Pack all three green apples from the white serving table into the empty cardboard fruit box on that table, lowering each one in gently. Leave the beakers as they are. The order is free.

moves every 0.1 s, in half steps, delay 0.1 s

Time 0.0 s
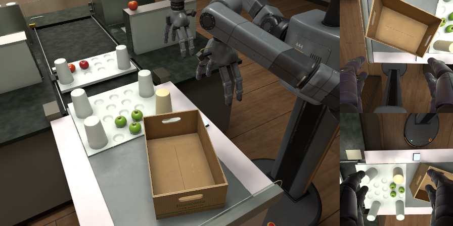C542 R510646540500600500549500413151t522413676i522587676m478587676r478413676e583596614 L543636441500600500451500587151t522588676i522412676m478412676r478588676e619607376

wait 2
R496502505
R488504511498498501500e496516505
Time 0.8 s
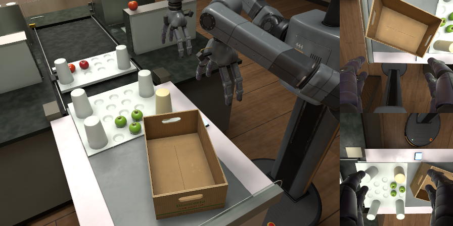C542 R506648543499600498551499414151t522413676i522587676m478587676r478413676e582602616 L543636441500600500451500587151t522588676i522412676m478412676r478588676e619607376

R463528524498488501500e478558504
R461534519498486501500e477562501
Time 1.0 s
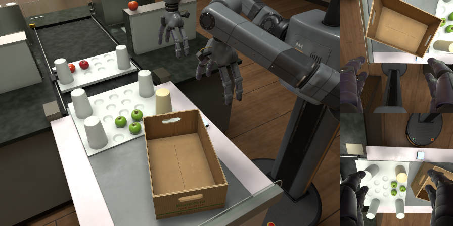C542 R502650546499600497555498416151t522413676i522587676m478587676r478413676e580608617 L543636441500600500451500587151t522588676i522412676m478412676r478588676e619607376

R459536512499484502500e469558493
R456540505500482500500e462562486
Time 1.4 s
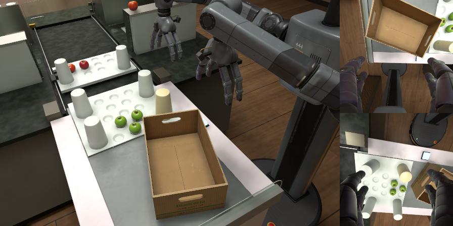C542 R492658549499600494565496424151t522413676i522587676m478587676r478413676e573621615 L543636441500600500451500587151t522588676i522412676m478412676r478588676e619607376

R464536481504480501500e462546474 Le499498502
R465530477504480501500
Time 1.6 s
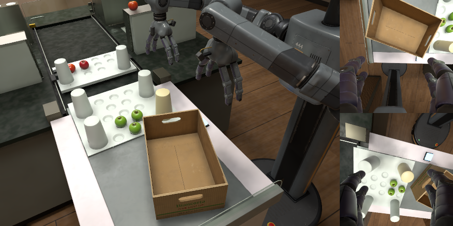C542 R488663548500600495571496429151t522413676i522587676m478587676r478413676e569628613 L543636441500600500451500587151t522588676i522412676m478412676r478588676e619606376

R465526472506478502500
R471522470506482502500
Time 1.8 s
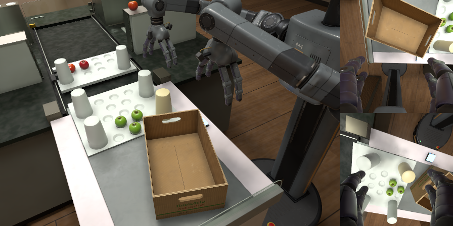C542 R484666546500600496575497434151t522413676i522587676m478587676r478413676e565632610 L543636441500600500451500587151t522588676i522412676m478412676r478588676e619607376

R479516475506486502500e477512478
R485510481504488501500e483508482
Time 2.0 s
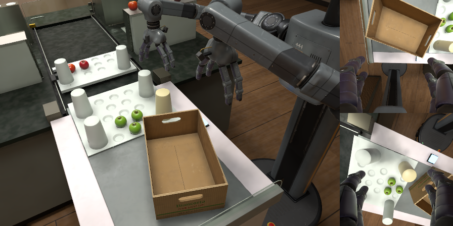C542 R481669543500600498580498440151t522413676i522587676m478587676r478413676e561636606 L543636441500600500451500587151t522588676i522412676m478412676r478588676e619606376

R491504487501492502500e489508488
R495504494501496502500e495506494
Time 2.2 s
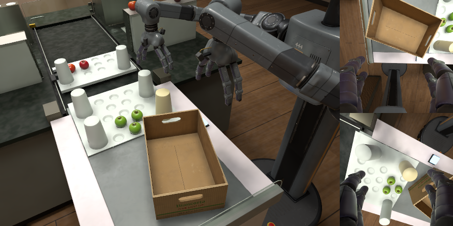C542 R479670541500600499583499444151t522413676i522587676m478587676r478413676e558637603 L543636441500600500451500587151t522588676i522412676m478412676r478588676e619606376

R499500498e497500497
hold
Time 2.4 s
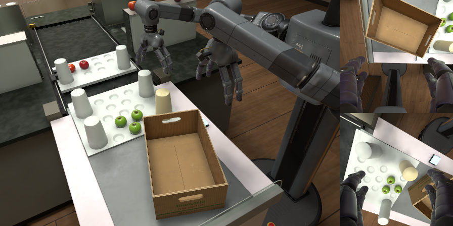C542 R478671540500600500584500446151t522413676i522587676m478587676r478413676e558638602 L543636441500600500451500587151t522588676i522412676m478412676r478588676e619606376

hold
R488506492t500502500i500499500m500499500r500501500 L514500490e516492488
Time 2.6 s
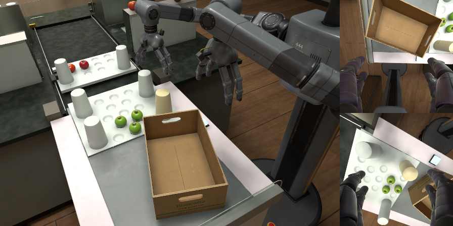C542 R478671540499600500584500446151t522413676i522587676m478587676r478413676e558637602 L543636441500600500451500587151t522588676i522412676m478412676r478588676e619606376

R475516480t500510500i500490500m500490500r500510500 L530500478e537478476
R457530464500498500500t500512500i500488500m500488500r500512500 L547498462e561464464
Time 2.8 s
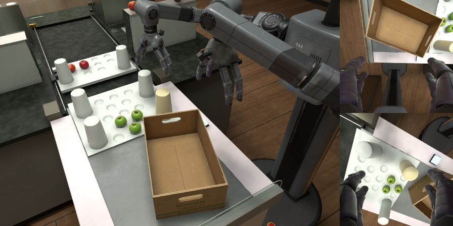C542 R477671539499600500584500446151t522413676i522587676m478587676r478413676e557638601 L544636440500600500451500587151t522588676i522412676m478412676r478588676e620606375

R441544453t500510500i500489500m500489500r500511500 L564498449e582460456
R432554448500498500500t500506500i500489500m500489500r500511500 L575500441e588482452
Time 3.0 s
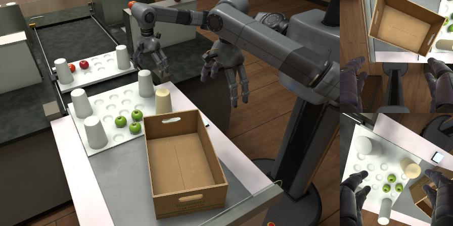C542 R472674536500600499584500446137t522422676i522578676m478578676r478422676e553641597 L549636436500600499451500587151t522588676i522412676m478412676r478588676e627602371

R432564450502498501500t500505500i500489500m500489500r500511500 L581500439e586506451
R435572453501498502500t500505500i500489500m500489500r500511500 L584500438
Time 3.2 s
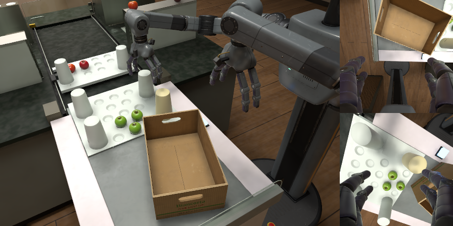C542 R465680530501600499585499447126t522427676i522572676m478572676r478428676e548644589 L557636430499600500451500587151t522588676i522412676m478412676r478588676e637599366

R442580457501496502500t500507500i500496500m500496500r500504500 L582498437
R454588465t500508500i500496500m500496500r500504500 L582498437
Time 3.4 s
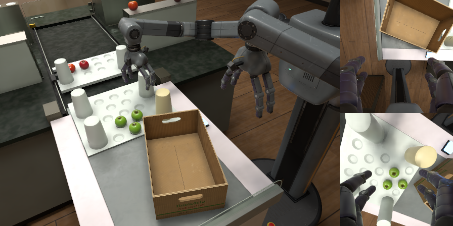C542 R458688525501600500585499448115t522430676i522565676m478565676r478435676e544647581 L567636423499600500451500587151t522588676i522412676m478412676r478588676e647601360

R465592472t500508500i500496500m500496500r500504500 L584500438
R479588485499500504500t500501500i500490500m500490500r500510500 L581500439
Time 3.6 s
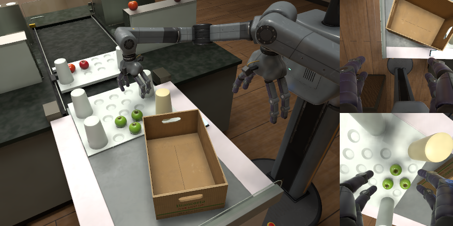C542 R453695522502600500586499449110t522434676i522563676m478563676r478437676e541649574 L573636418499600500451499587151t522588676i522412676m478412676r478588676e657604356

R489578495t500499500i500498500m500498500r500502500 L579498441e590520486
R496562499t500501500i500497500m500497500r500503500 L570498448
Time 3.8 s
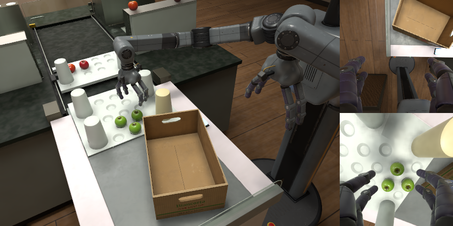C542 R450708519501600500586499449101t522439676i522558676m478558676r478442676e541652571 L585636409499600500451499587151t522588676i522412676m478412676r478588676e668607354

R500544500t500503500i500503500m500503500r500497500 L559498458
R502524501 L544500465
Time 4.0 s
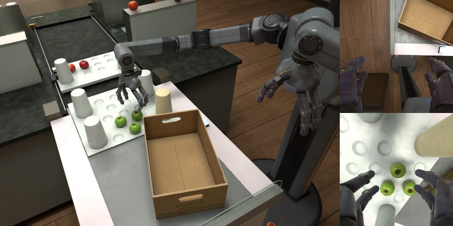C542 R449715518501600500586499449100t522438676i522557676m478557676r478443676e541654570 L593636403499600500451499587151t522588676i522412676m478412676r478588676e678610353

L531500474
L517500486
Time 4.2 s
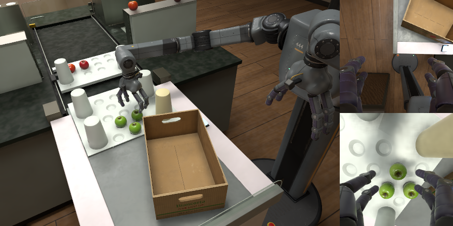C542 R449718518500600500586500449099t522440676i522558676m478558676r478442676e541655570 L598636400499600500451499587151t522588676i522412676m478412676r478588676e684612352

hold
R499500502
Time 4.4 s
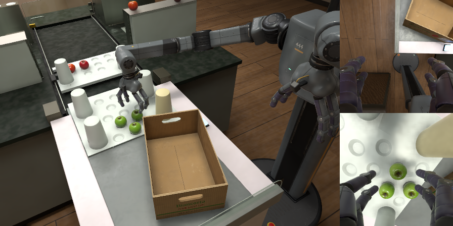C542 R449718518500600500586500449100t522440676i522559676m478559676r478441676e542655571 L600636398500600500451500587151t522588676i522412676m478412676r478588676e686613352

hold
R500502500t500505500i500497500m500497500r500503500
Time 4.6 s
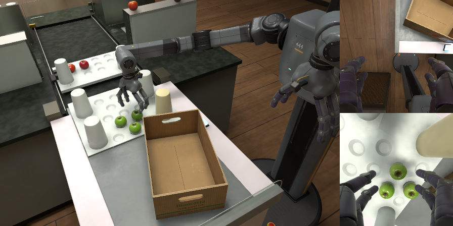C542 R449718518500600500586500449100t522440676i522559676m478559676r478441676e542655571 L600636398500600500451500587151t522588676i522412676m478412676r478588676e686613352

R504514501t500513500i500489500m500489500r500511500
R506530500
